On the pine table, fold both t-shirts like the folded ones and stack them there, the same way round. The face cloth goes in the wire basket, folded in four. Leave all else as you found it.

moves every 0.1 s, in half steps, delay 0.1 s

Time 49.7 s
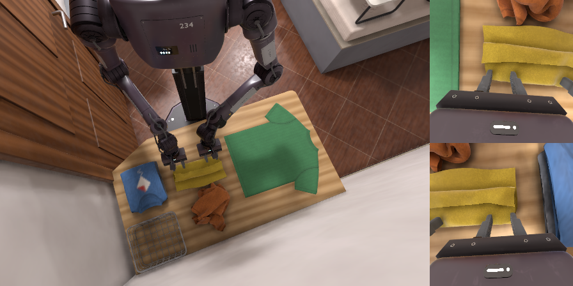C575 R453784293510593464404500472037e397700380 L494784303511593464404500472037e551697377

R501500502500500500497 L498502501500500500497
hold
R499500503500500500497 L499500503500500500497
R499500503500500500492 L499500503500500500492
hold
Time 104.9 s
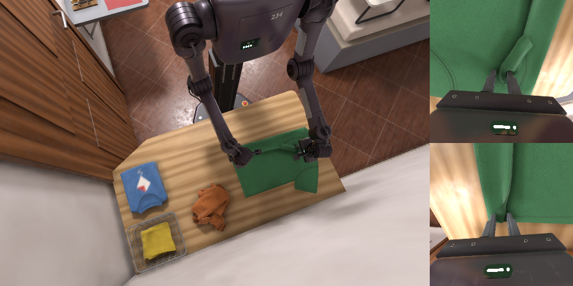C575 R523783308492597523529525408023e483711370 L605783314492597524471475592025e588707386

R509494477 L508494476
R507484478 L507486478
R506470479 L506470479
R504464485 L504464485
R503476493 L503476493
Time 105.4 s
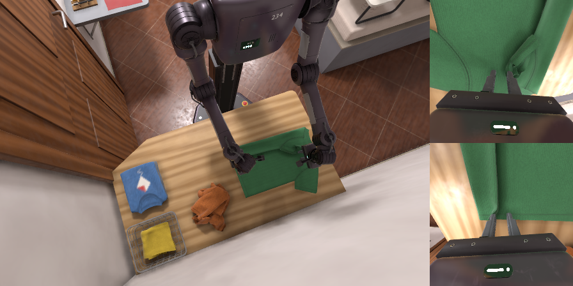C575 R525780301493597523529525408023e486710365 L608780307493597523471476592025e591704380

L498492501
hold
R498500501
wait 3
L499498503
hold
hold
R500498500497500499508 L497494507499492498512
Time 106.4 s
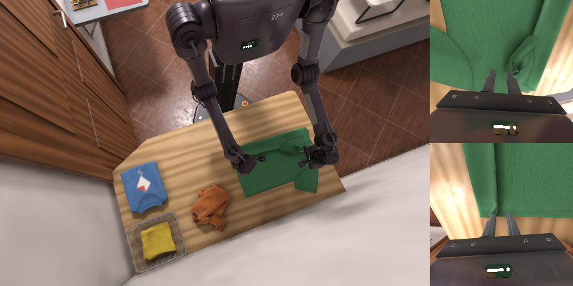C575 R526777300493597523529524408023e487710364 L608777306493597523471476592025e590704379

R501496497496500498500 L493490512498484497500
R502494496493500497500 L488490518495478496500
R503492493491500497500 L487488521491472494500
R502494492491500497500 L487490523493468493500
R503494491491500497500 L486492522493468493500
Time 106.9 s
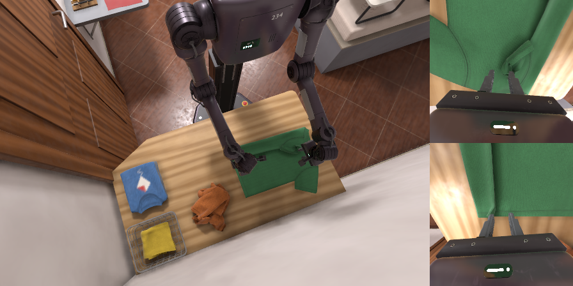C575 R526776298494598518530519406031e486710365 L606775309492598518455480587037e587707386

R504494488491500497500 L487492521493468493500
R503494486491500497500 L487492521493468493500
R503494486491500497500 L487494521494468494500
R506496487491500497500 L487496521494468494500
R504496485492500498500 L486498519491468494500
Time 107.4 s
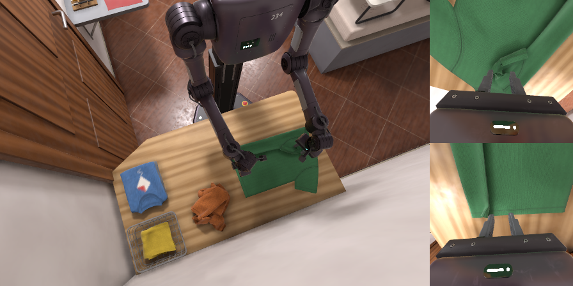C575 R527775294497599510530510405031e483711365 L603773315494599509429489570037e583710398

R505496482491500497500 L486498519491468494500
R506498484491500497500 L486498519493468493500
R506498484491500497500 L486498519493468493500
R505498482 L487500521495468496500
R507498481497500499500 L486502522494468499500
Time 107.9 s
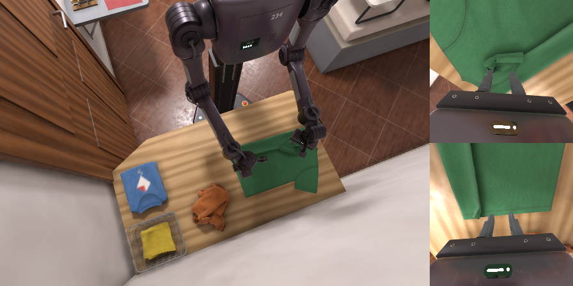C575 R529774290500600501530501405031e480711363 L599773320499600501411499545037e582712408

R508498480 L484504520496468501500
R506498479 L484504520496466501500
R507498478 L483506521496466501500
R509498477 L484510520496468501500
R509498474 L488510518496468501500
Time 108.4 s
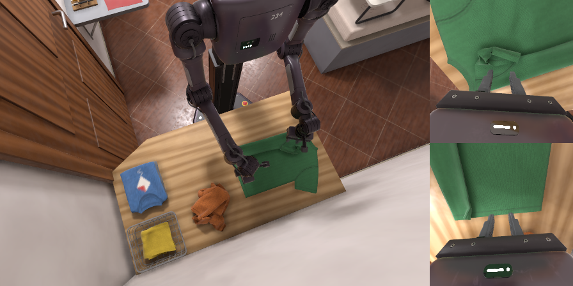C575 R531774284500600500530500405031e482709358 L595774325500600496401501514037e580711416

R509498470 L487512516496466501500
R511498466 L489514512496468501500e480498506
R512498463 L491516508496470501500
R515504454 L493522504497474499500
R518508445 L495528503499478498500
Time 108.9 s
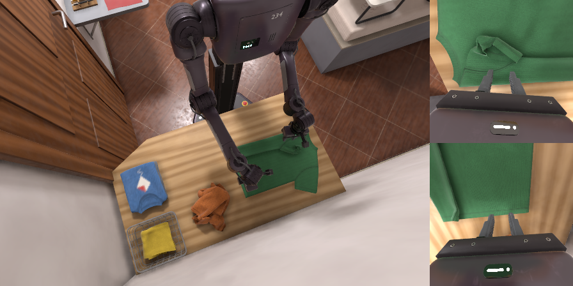C575 R534774275500600500530500405031e486706349 L592778329501600492401500483037e575711420

R516508451 L498524504500484500500
R512506463 L499518503500490500500
R505502482 L498510504500494500500
R501498497
L499498503
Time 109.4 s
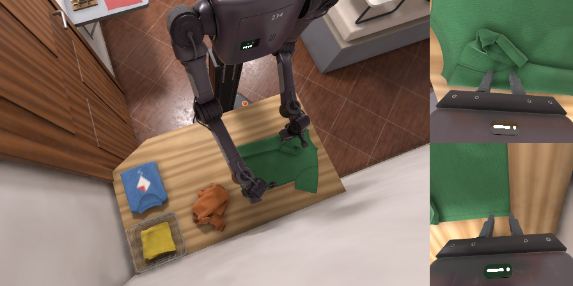C575 R538777263500600500530500405031e491699336 L592784329502600492405500470037e572711419

hold
hold
hold
hold
L500498500
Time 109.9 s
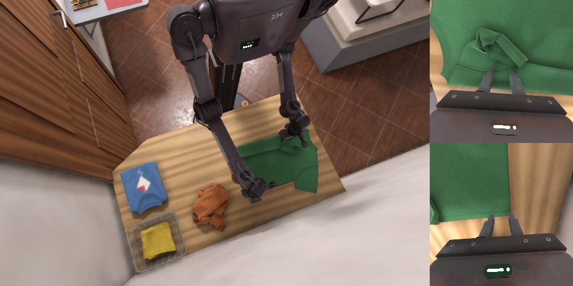C575 R538777263500600500530500405031e491699336 L592784329502600492405500470037e572711418

hold
hold
L501500502
hold
L501498497
L502498489
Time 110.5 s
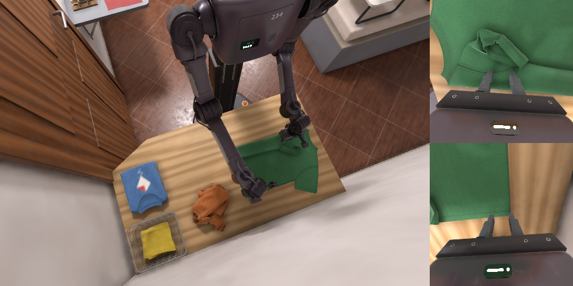C575 R538777263500600500530500405031e491699336 L592784329502600492405500470037e572711418

L507500478
L511500469
L512498463
L513498462
L513498462
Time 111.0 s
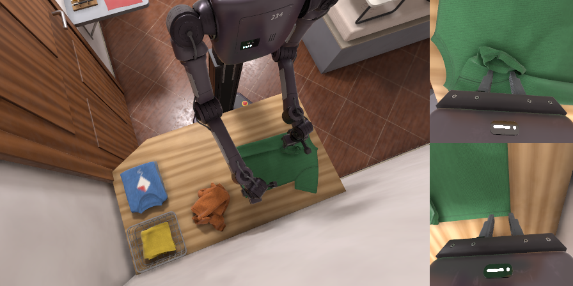C575 R538777263500600500530500405031e491699336 L594784321502600492405500470037e574711411

L512498463
L512498463
L512500463
L513500462
L513498462
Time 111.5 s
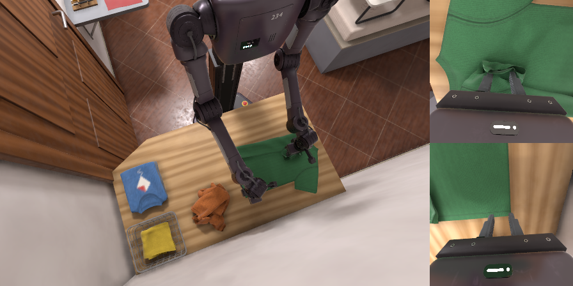C575 R538777263500600500530500405031e491699336 L598785310502600492405500470037e576711400

L512498463
L512498463
L512498463
L513498462
L511498466
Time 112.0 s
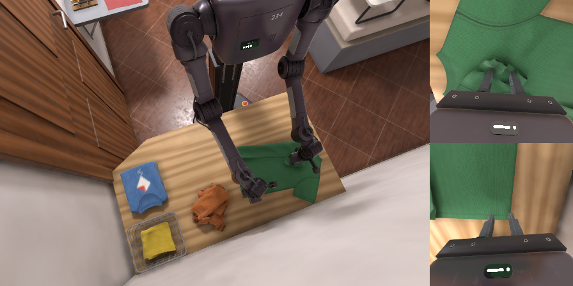C575 R538777263500600500530500405031e491699336 L601785299502600493405500470037e578708389

L508498476
L506498487
hold
hold
hold
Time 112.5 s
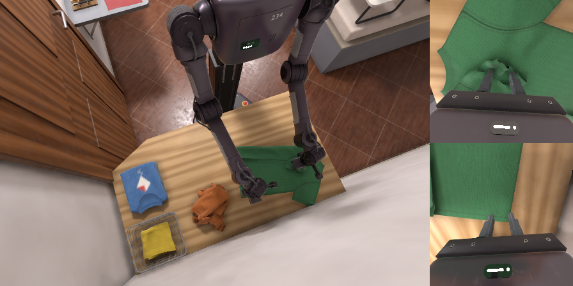C575 R538777263500600500530500405031e491699337 L603785294502600492405500470036e580706382

hold
hold
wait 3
R498498526500502500500
R495498551500504500500 L499500503
R493500577500508500500
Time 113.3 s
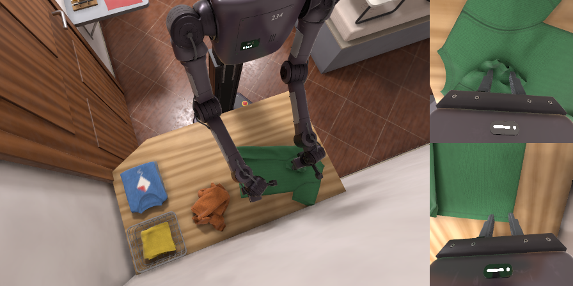C575 R538777266500600500529500404031e490701338 L603785294502600492405500470036e580706382

R492500589500510500500
R492504589500510500500
R493506579500512500500
R494508567500512500500
R496508555500510500500
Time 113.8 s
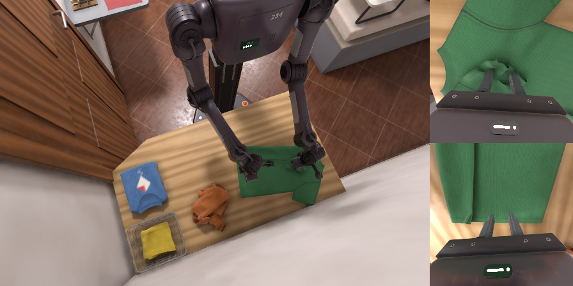C575 R536778288500600499520499402031e483709358 L603785294502600492405500470036e580706382

R497510545502510499500
R496512534503510501500
R497516521501510502500 L499500503
R499520510500508500500
R499528506 L499504503
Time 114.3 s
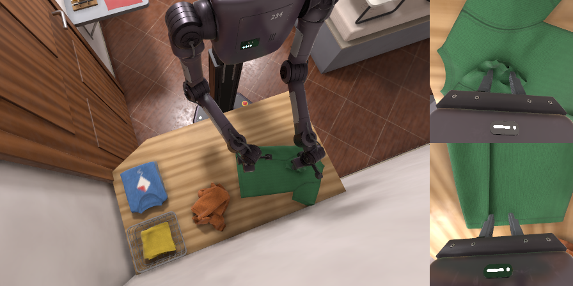C575 R535781297500600500510500401031e479711366 L603785294502600492405500470036e580706382

R499530503 L499506503
R498520501
hold
hold
hold
hold
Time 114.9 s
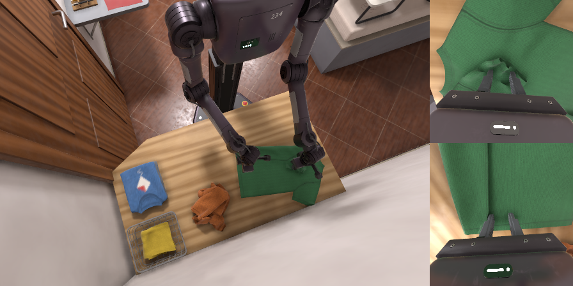C575 R535786298500600500509500400031e478711365 L603785294503600492405500470036e580706382

R497502507 L498504511500498500500
R496502512500496500500 L494504521
R492502520500494500500 L492504534500496500500
R488502525500492500500 L490504543501492502500
R487502528500492500500 L489504545501492502500
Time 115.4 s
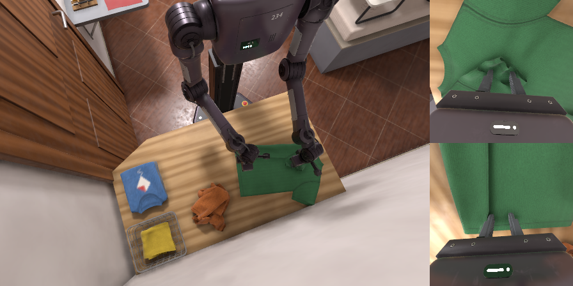C575 R534786300501600500512500401031e477711366 L602785298503600492406500467036e579707386

R488502525501492502500 L489504545500492500500
R489502524501492502500 L489504545500492500500
R489504524500492500500 L489504545503492501500
R489502527500492500500 L488504547503492501500
R489502527500492500500 L487504545500492500500
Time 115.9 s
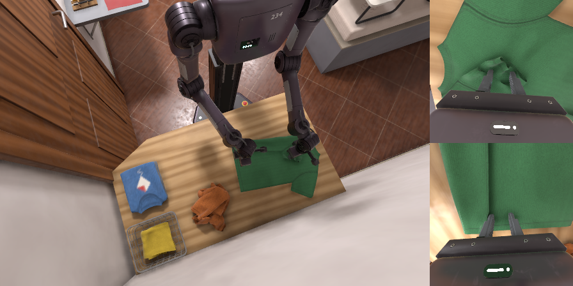C575 R532786306500600500519499402031e473711370 L600785309504600492408500460036e576710396

R489504527501492502500 L488504544500492500500
R489504527501492502500 L488504544501492502500
R489502527500492500500 L488504544501494502500
R489502527500492500500 L488504544501494502500
R491504526500492500500 L488504544502492499500
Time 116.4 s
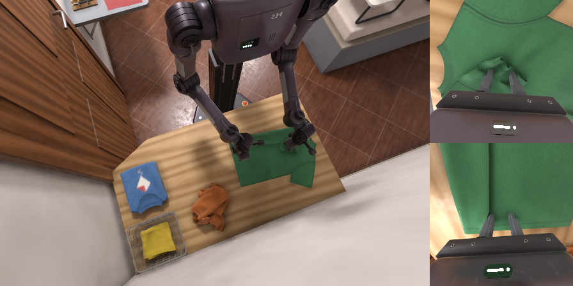C575 R529786312500600499526499404031e469711375 L597785320504600492411500454036e573711407

R491504526501492502500 L488504547502492499500
R491502526501492502500 L489504545501492502500
R491502526502494499500 L487504542501492502500
R493504522502494499500 L490504535500494500500
R494504516 L492502527500496500500
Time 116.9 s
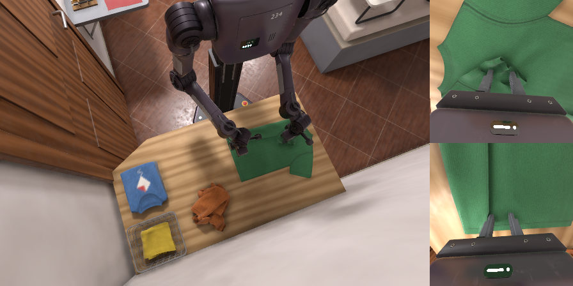C575 R527786318501600500532500405031e465711378 L594785331505600493415500448036e571711417

Re498500508 L495504518
Le491500497
hold
hold
R499482503500498500494 L501484502501500502492
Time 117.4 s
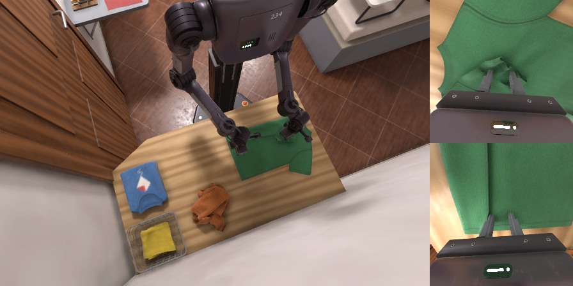C575 R527786319500600500533500406031e464711380 L593785333505600492415500447036e569710419

R500464500 L502464499
R503462493498500501495 L502460492500508500500
R505470489 L504468488500518500500
R504478485 L509478484500526500500
R503486483 L512484482502530499500
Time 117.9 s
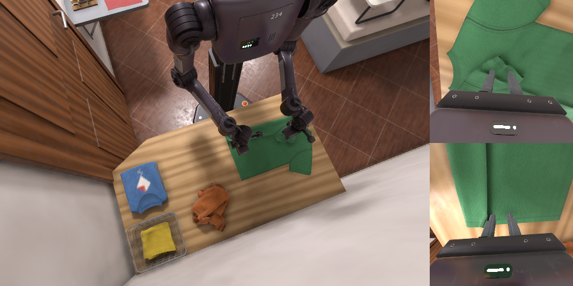C575 R527778317500600500534500406025e466711381 L594777331504600493411500455028e575711420

R505492482 L513488479503532501500
R504494481 L513490479501532502500
R504494481500502500500 L514492478500532500500
R502494482 L516492477500534500500
R503494479 L518492476500534500500
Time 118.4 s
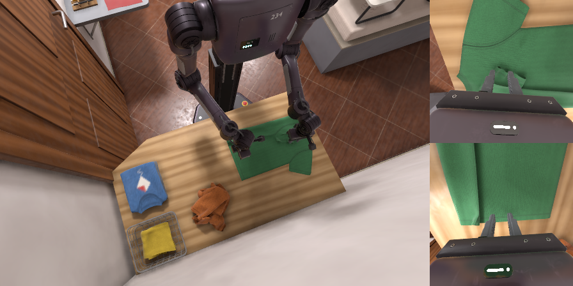C575 R529777312500600500533500406026e470711379 L598775324502600493401501485028e578712415

R504494478 L518494476500532500500
R503496479 L518494473500532500500
R502496477 L518494473503534501500
R502498477 L518496473503532501500
R503498476 L517498475500532500500
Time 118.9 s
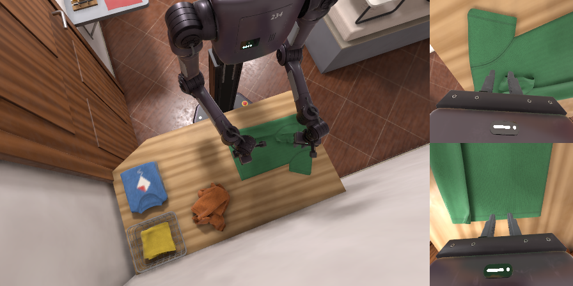C575 R529776305500600500533500406026e473712375 L604773317499600495401500517028e579712407

R504498478 L516498473500532500500
R503498479 L516496473500534500500
R503498479 L514498471500534500500
R504500478 L512500471502532499500
R504502478500502500500 L512502471501532497500
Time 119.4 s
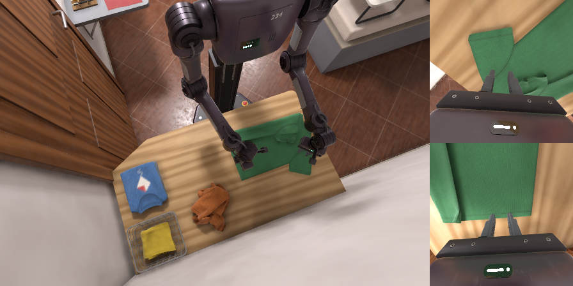C575 R531775298500600500533500406026e477712370 L608773309497600496412499547028e582711398

R503502479 L513504472501532497500
R503504479 L513506472502532499500
R504504478 L512506471500532500500
R503506476 L512510471499532498500
R503508476 L512512471501532497500
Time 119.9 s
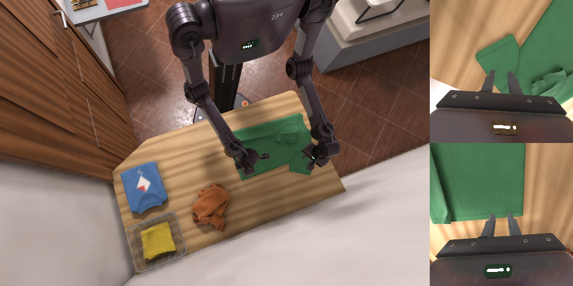C575 R532777292500600500532500405026e479711364 L611775300498600498431500572028e587708389

R504510478 L511512469502534499500
R504510478 L512514468502534499500
R503512476 L512516468501532497500
R502512477 L511516469499530498500
R502508482 L508512476500526500500
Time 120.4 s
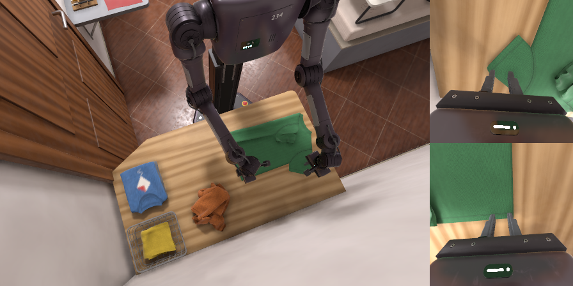C575 R533780285500600500532500405026e482709357 L615780291499600500457500590028e593703377

R502506489 L506508484500518500500
R501502494 L503502493499510498500
hold
hold
L499498503
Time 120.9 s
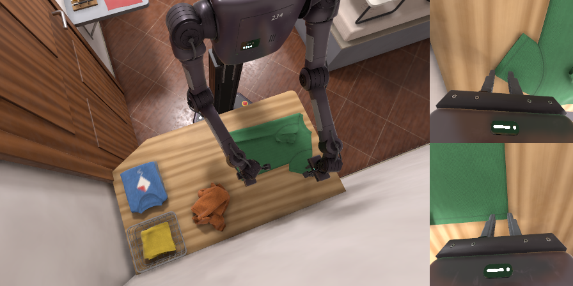C575 R534782282500600500533500405026e483708354 L616782287500600500468500595028e596699371

hold
R498500501 L499500503
R498508501 L499508506
R499516503 L499516506
R499520503 L499518506
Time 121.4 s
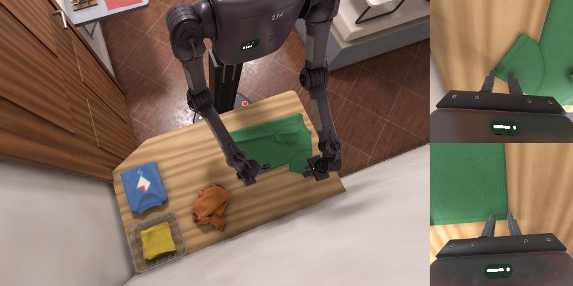C575 R534783282500600500532500405026e483708353 L616784288500600500468500595028e596699371

R499520503 L499516506
R499512503 L499510506
hold
hold
R498504508500500500492 L497506509503500501492
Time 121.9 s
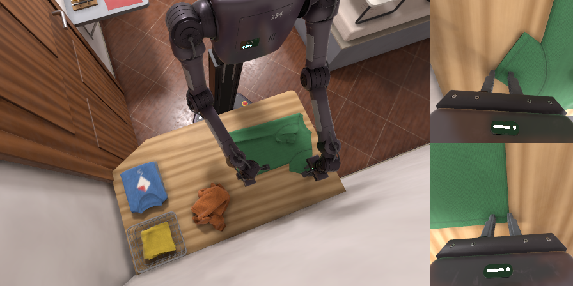C575 R534786282500600500532500405026e483708352 L616786288500600500468500595028e597698370

R496504512 L496506515
L496506515
L496506512500500500492
R499504506500498500492
R499504503 L497506507500500500497
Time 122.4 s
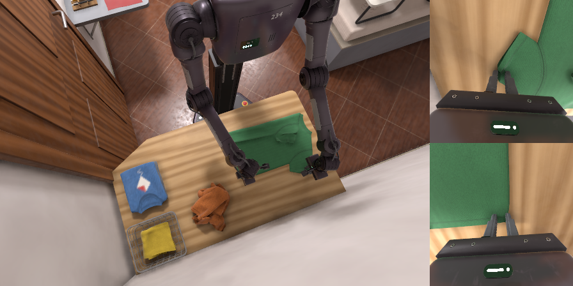C575 R534786283500600500532500405013e482708353 L616786289500600500468500595015e597699372

hold
hold
hold
R498504508500500500495 L497506509503500501495
R496504512 L496506515
R495504511500500500497 L494506513500500500497
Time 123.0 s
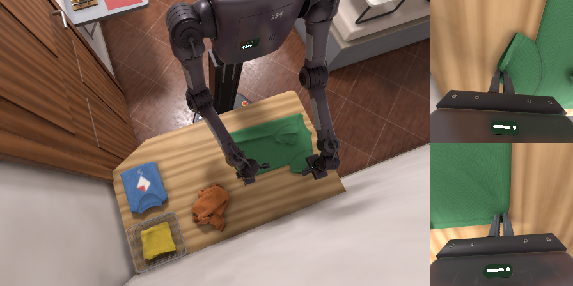C575 R534786284500600500533500406005e482708353 L616786290500600500468500595006e597699372

hold
hold
R498504504502500499500
hold
hold
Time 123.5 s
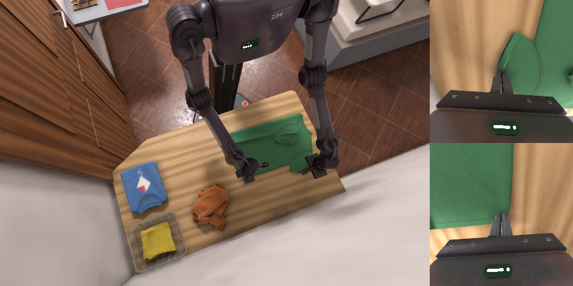C575 R533786284500600500533500406002e481709354 L615786290500600499468501595002e596700374

R499500506498500501500 L497494507
R497494507497500499500 L497482509500500500500
R497488507496500498500 L497466509496500498500
R497480507494500499500 L496454515493498497500
R496480508494500499500 L493452519494500499500
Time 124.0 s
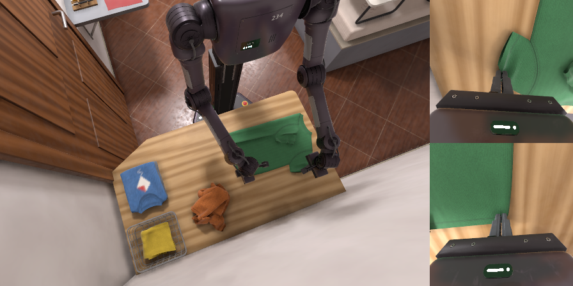C575 R533785285501600498533498406002e480709356 L615782291501600499468502595002e595703378

R494482509493500497500 L493456522494500499500
R494484509493500497500 L492458524493500497500
R493486512493500497500 L491460530493500497500
R494488513494500499500 L490464535494500499500
R494488516494500499500 L487468538494500499500
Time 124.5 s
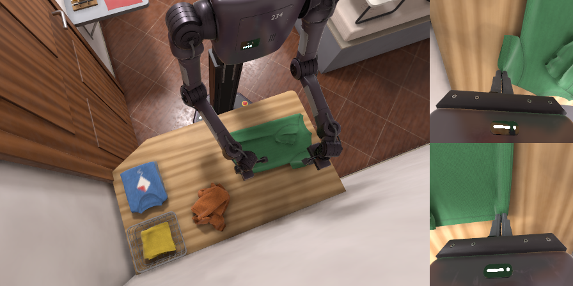C575 R532780287503600492533491406002e475711361 L614770298503600492468509594002e591708390

R494488516493500497500 L486474540494500499500
R494490516493500497500 L487478542496500498500
R491492516494500499500 L486480543496500498500
R491492516496500498500 L485484546494500499500
R493494519495500496500 L485490546494500499500
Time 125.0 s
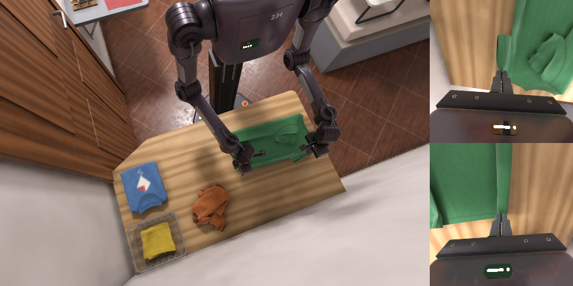C575 R530777291504599486532486406002e470711366 L610763309505599487468514594002e586711403

R493496519493500497500 L485494546493500497500
R493498519494500499500 L483498547493500497500
R495498518494500499500 L483502550494500499500
R494500516493500497500 L483506547494500499500
R492502517493500497500 L485510546494500499500
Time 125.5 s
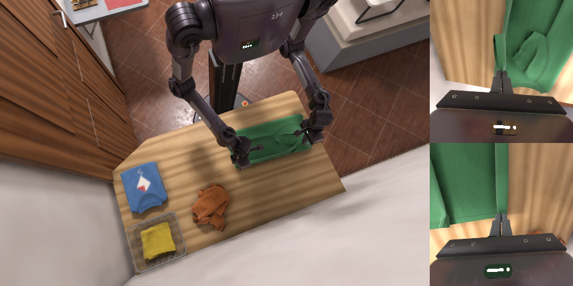C575 R529777296506598481532480407002e463711370 L606762322506598481468520593002e583711419

R493502519493500497500e476494511 L484516544493500497500e505486559
R494504516493500497500 L484522542493500497500
R496508515493500497500 L486528540493500497500
R494510513494500499500 L488530537493500497500
R496510512494500499500 L489534531493500497500
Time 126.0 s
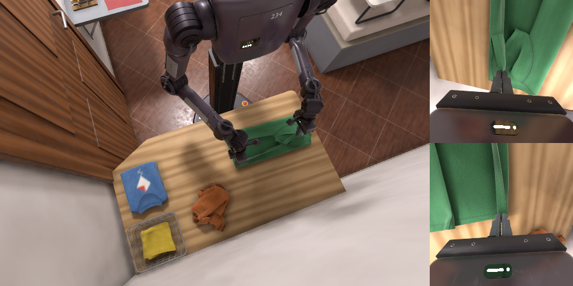C575 R527778300509596475531474409002e455709372 L602767333508597476469526591002e585707436

R497510509493500497500 L491540526493500497500
R497512509492500498500 L493544522492500498500
R497514507493500497500 L495542518
R496512505493500497500 L498534511494500499500
R498508504 L496526505496500498500
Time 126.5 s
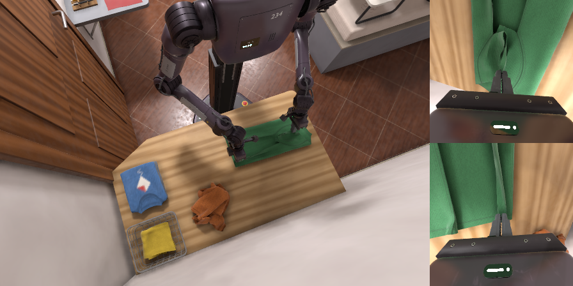C575 R526781302510595470531468411002e449707370 L600778340510595470469532590002e593703444

L499514503
hold
hold
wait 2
L498500501
L496500501
